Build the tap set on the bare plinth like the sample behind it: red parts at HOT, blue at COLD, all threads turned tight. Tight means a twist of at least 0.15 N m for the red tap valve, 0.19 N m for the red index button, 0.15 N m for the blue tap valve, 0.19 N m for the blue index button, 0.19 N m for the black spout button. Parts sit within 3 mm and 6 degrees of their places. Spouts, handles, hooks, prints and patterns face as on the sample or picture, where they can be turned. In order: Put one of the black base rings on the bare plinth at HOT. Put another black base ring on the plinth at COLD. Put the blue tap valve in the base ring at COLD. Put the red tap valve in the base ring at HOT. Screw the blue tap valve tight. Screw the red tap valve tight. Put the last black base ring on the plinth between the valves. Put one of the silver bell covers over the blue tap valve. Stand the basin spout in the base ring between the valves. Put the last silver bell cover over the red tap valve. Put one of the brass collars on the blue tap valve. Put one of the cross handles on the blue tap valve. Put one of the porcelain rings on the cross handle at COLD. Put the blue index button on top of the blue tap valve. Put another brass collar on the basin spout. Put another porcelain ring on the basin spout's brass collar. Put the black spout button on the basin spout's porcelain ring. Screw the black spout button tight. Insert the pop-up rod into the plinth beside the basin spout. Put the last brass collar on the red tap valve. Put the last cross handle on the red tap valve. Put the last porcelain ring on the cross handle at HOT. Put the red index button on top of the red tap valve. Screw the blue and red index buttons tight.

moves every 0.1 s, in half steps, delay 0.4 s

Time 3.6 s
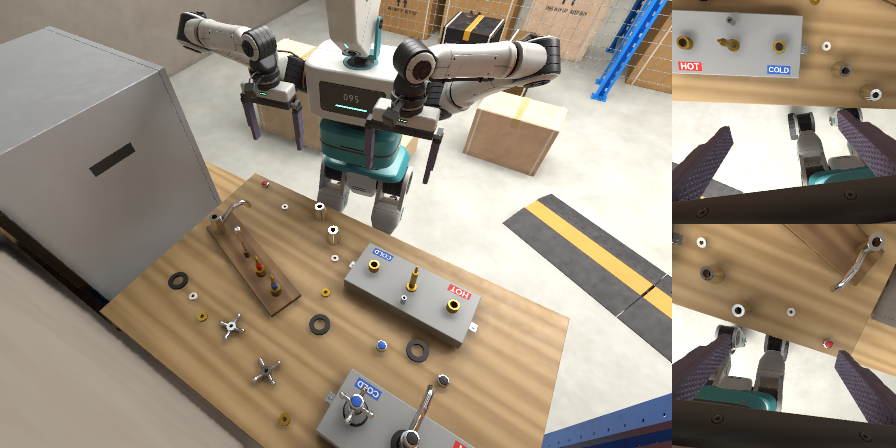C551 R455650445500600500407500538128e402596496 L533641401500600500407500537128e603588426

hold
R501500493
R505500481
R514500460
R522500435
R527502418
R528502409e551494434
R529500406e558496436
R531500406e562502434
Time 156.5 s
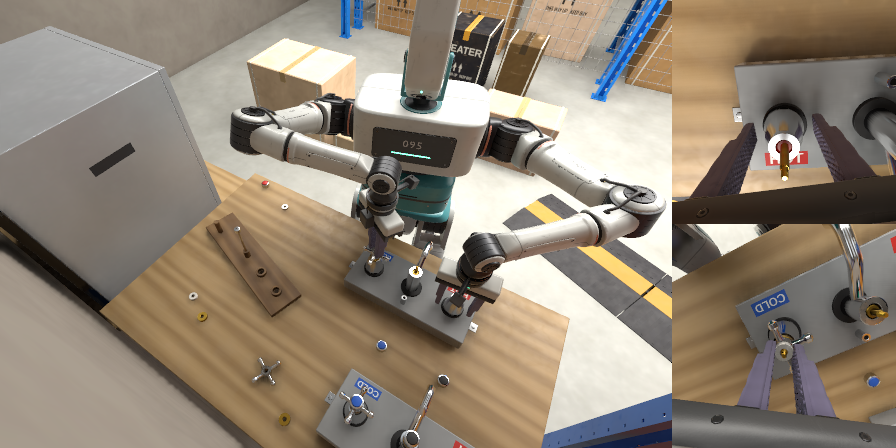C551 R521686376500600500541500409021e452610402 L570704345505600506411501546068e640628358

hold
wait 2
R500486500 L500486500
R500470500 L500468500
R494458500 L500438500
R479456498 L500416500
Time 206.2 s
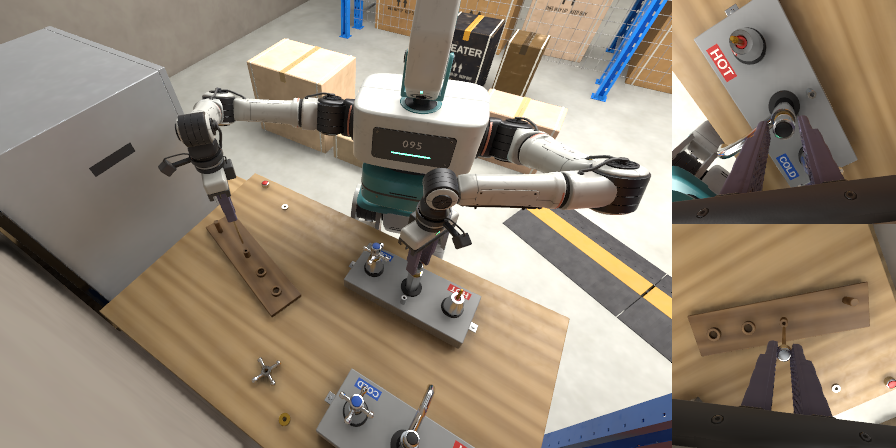C551 R427668393500600500466500594017e416631460 L546682360500600500426500432035e621610357

L500500500500390500500
L500500500500390500500
L500500500500388500500e494470516
L500500500500388500500
L500500500500390500500
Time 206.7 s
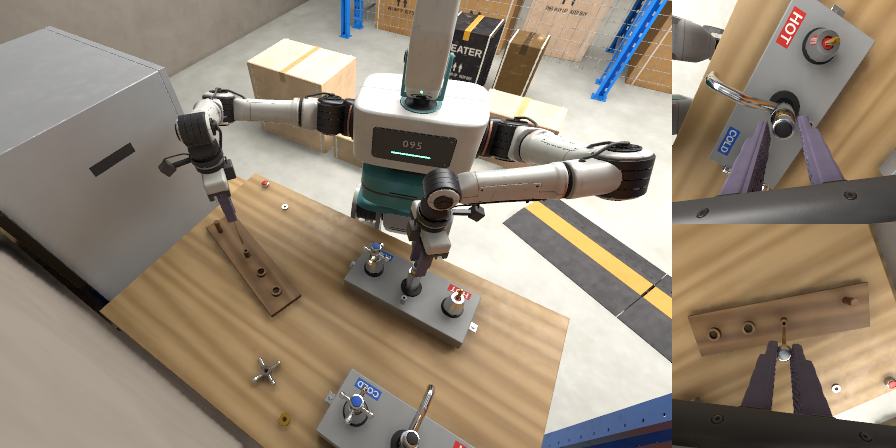C551 R427668393500600500466500594017e416631460 L546681360500600500531500405035e620602361

L500500500500390500500e489468522
L500500500500390500500
L500498500500390500500
L500500500500390500500
L500500500500396500500
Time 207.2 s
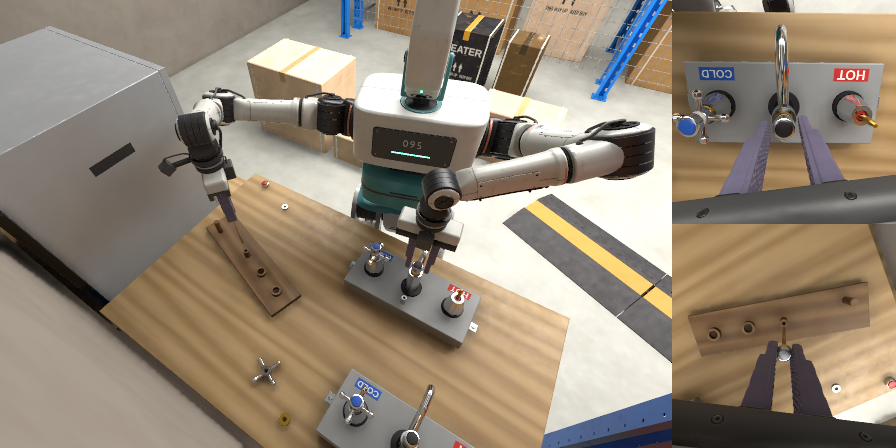C551 R427668393500600500466500594017e416631460 L546682360500600500595500469035e619596364

L500500500500408500483e483468528
L500500500500442500500
hold
hold
hold
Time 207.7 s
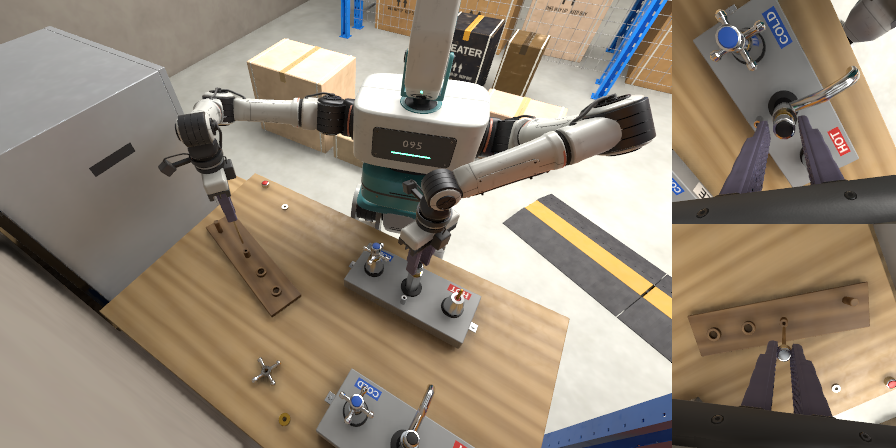C551 R427668393500600500466500594017e416631460 L546682360500600500570500572035e614586372

hold
hold
L500500500500540500500
L500500500500582500500
L500500500500602500500
L499500498500608500500
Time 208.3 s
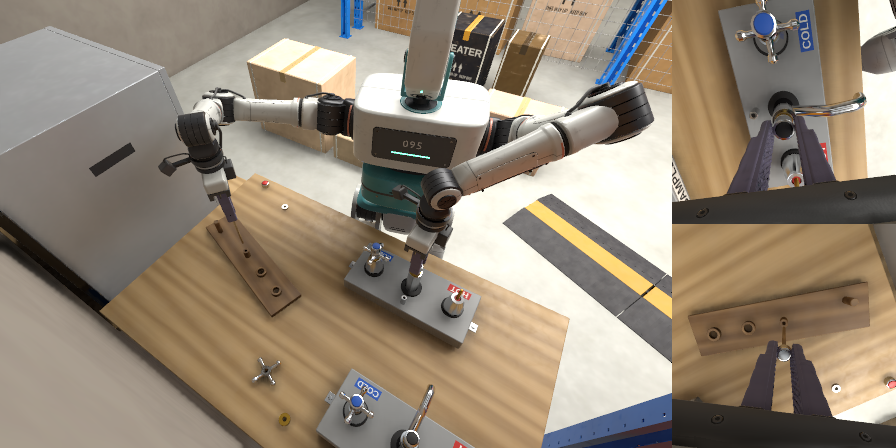C551 R427668393500600500466500594017e416631460 L546681361500600500557500582026e614585373

L499500498500610500500
L499500498500610500500
L499500498500610500500e509528481
L499500498500610500500
L499500498500610500500
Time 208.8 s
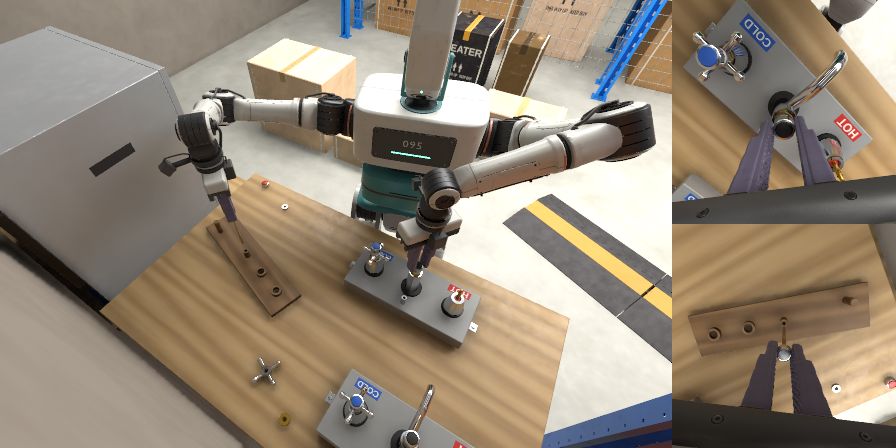C551 R427668393500600500466500594017e416631460 L546681361500600500599500516026e618593366

L499500498500612500500e506526486
L499500498501612502500
L499500498501610502500
L499500498500610500500e505524488
L498500501500610500500
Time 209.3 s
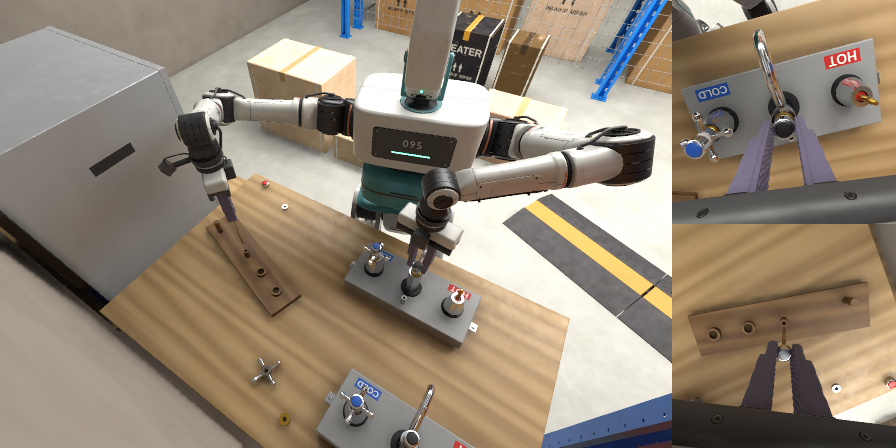C551 R427668393500600500466500594017e416631460 L546682361501600500564500423026e619601361

L498500501500610500500
L498500501501612502500e504522491
L500500500501612502500
L500500500500610500500
L500500500500610500500
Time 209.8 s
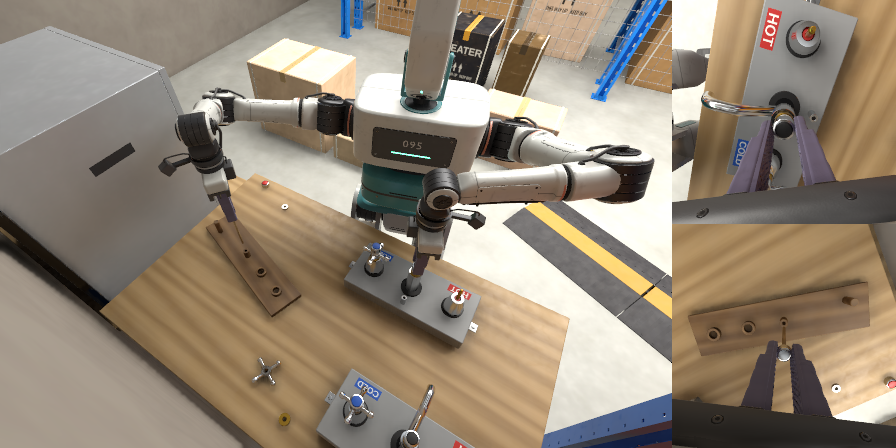C551 R427668393500600500466500594017e416631460 L546682360500600500476500403026e621607359

L500502500500612500500e498520492
L500502500500612500500
L500502500500610500500
L500502500500610500500e498518494
L500502500500610500500
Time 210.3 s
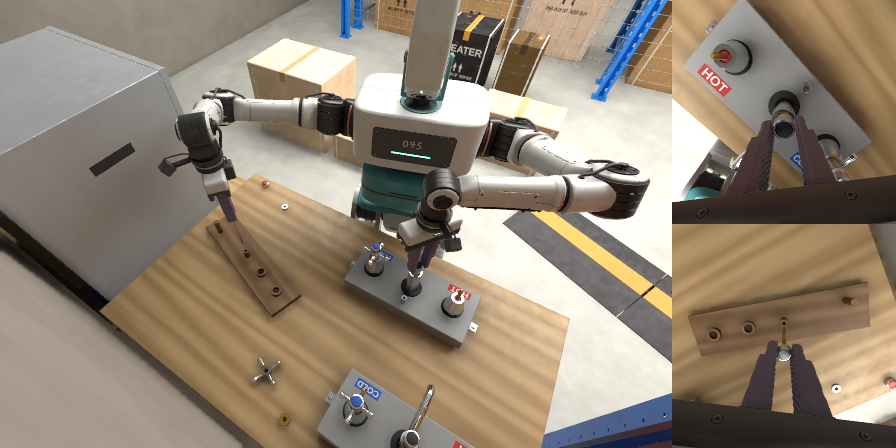C551 R427668393500600500466500594017e416631460 L546682360500600500404500472026e621614356

L500502500500606500500
L500502500500594500510
L500502500500558500509e502502499
hold
hold
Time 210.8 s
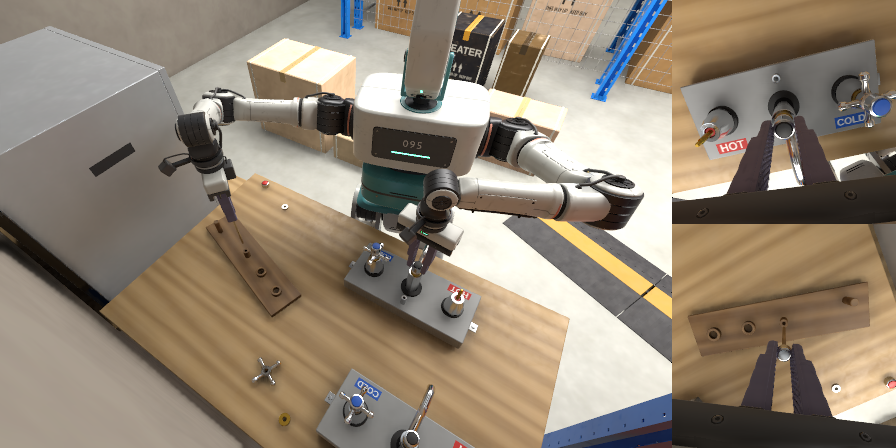C551 R427668393500600500466500594017e416631460 L546682360500600500435500576026e620620354

L500500500500500500500
hold
hold
hold
hold
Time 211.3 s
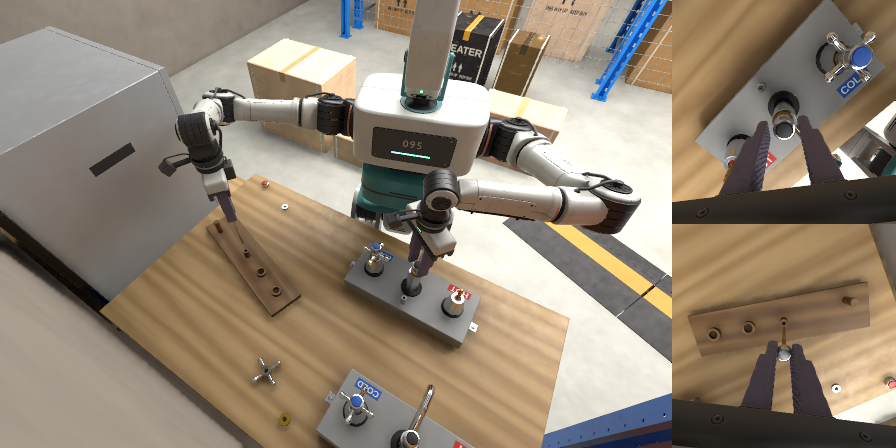C551 R427668393500600500466500594017e416631460 L546682360500600500465500594035e620620354

L500500500500458500500
L500500500500416500500
L501498502500398500500
L501498502500394500500
L500500500500390500500e502476508
L499500498500388500500
L500500500500388500500
L500500500500390500500
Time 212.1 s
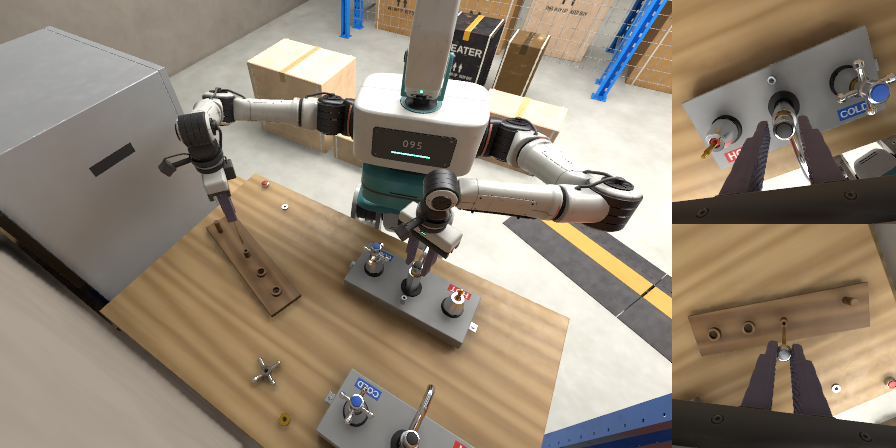C551 R427668393500600500466500594017e416631460 L546682361500600500418500557035e621618354

L500500500501390502500e503476510
L500500500501390502500
L500500500500390500500
L500500500500390500500
L500500500500388500500e497472511
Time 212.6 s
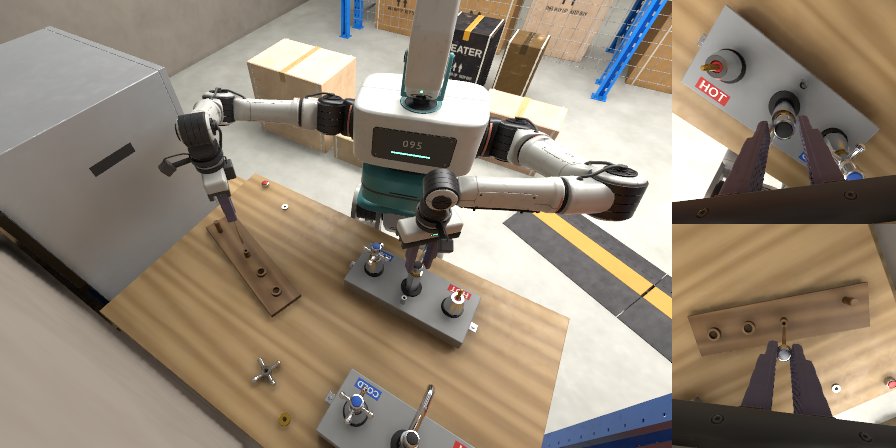C551 R427668393500600500466500594017e416631460 L546682360500600500405500468035e621613356

L500500500500388500500
L500500500500390500500
L500500500500390500500e498474515
L500500500500390500500
L500498500500390500500
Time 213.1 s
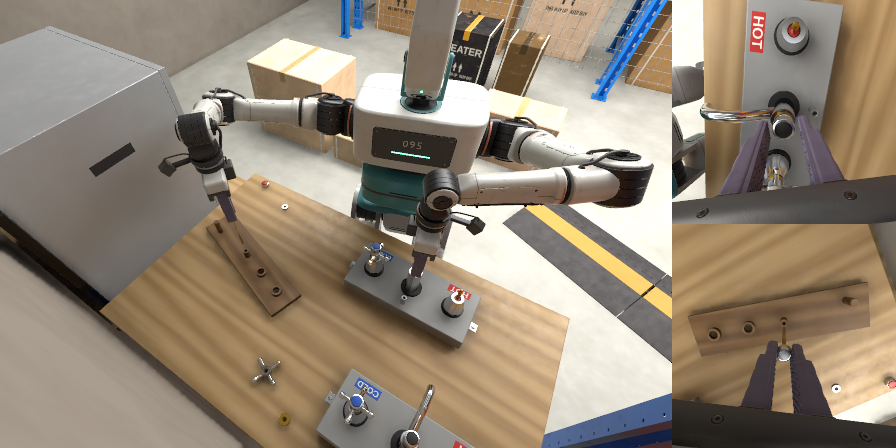C551 R427668393500600500466500594017e416631460 L546682360500600500480500402035e621607359

L500498500500390500500
L500500500500388500500e491466519
L500500500500388500500
L501500502500390500500
L500500500500390500500
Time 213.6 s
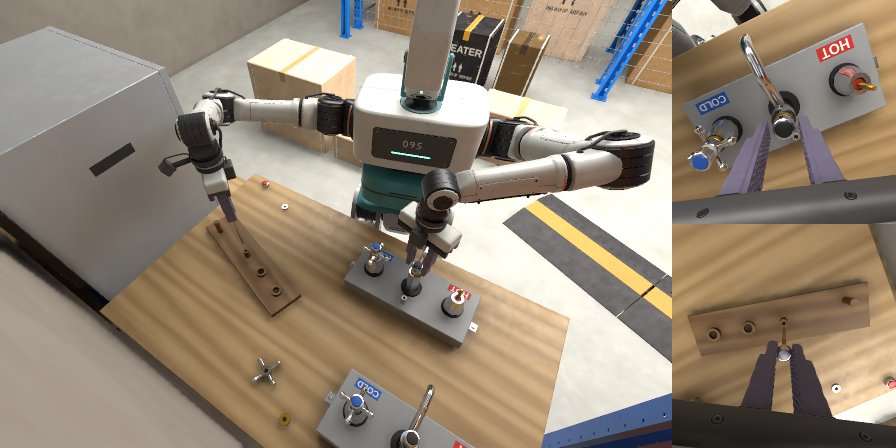C551 R427668393500600500466500594017e416631460 L546682360500600500575500433035e619600362

L500500500500390500500
L500500500499396498500e483466528
L500500500500408500483
L500498500500442500500
L500500500
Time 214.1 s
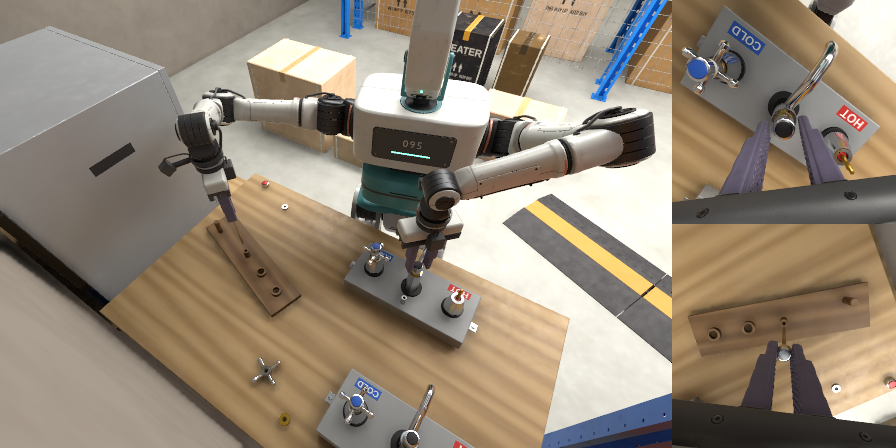C551 R427668393500600500466500594017e416631460 L546682360500600500591500541035e616590369

hold
L500500500500500500500
hold
L500500500500500500490
hold
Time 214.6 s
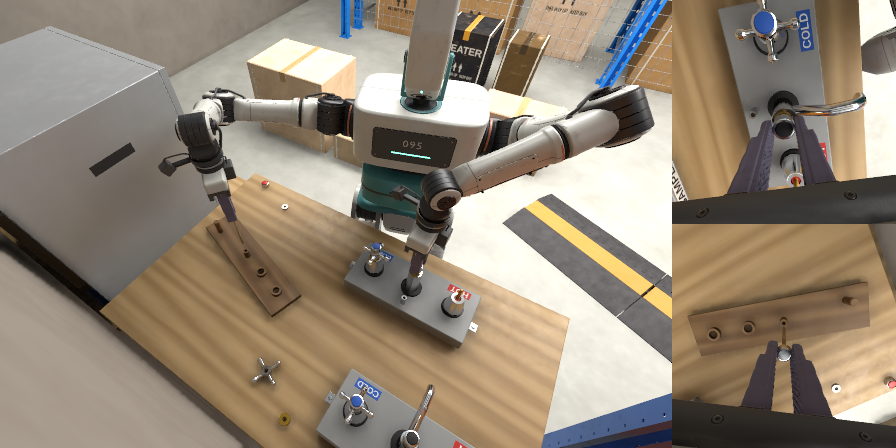C551 R427668393500600500466500594017e416631460 L546682360500600500556500583026e614586372

hold
L500500500500546500500
L500500500500592500500
L500500500500608500500
L500500500500608500500
L500500500500610500500e511528478
L500500500500612500500
L500500500500612500500
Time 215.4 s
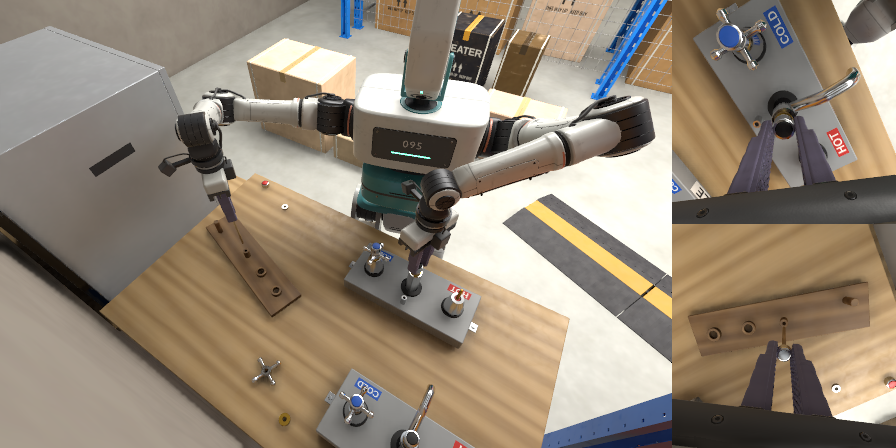C551 R427668393500600500466500594017e416631460 L546682360500600500586500551026e616589370

L500500500502610499500
L500500500502610499500e508526485
L500500500500610500500
L500500500501610502500
L500500500500610500500
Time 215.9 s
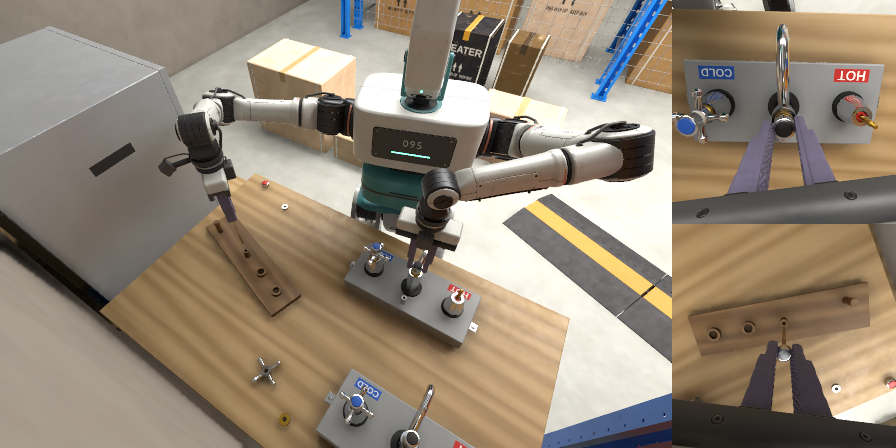C551 R427668393500600500466500594017e416631460 L546682360500600499588499452026e619597364

L500500500500612500500e503524489
L500500500500612500500
L500502500500610500500
L500502500500610500500e502522491
L500502500500612500500
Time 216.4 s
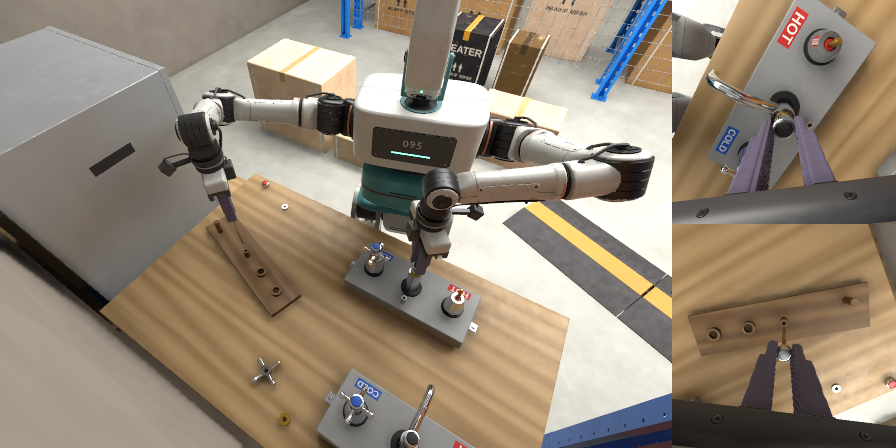C551 R427668393500600500466500594017e416631460 L546682360500600499492499400026e620606359

L500502500500612500500
L500502500500610500500e500520492
L500502500500610500500
L500502500500612500500
L500502500500612500500
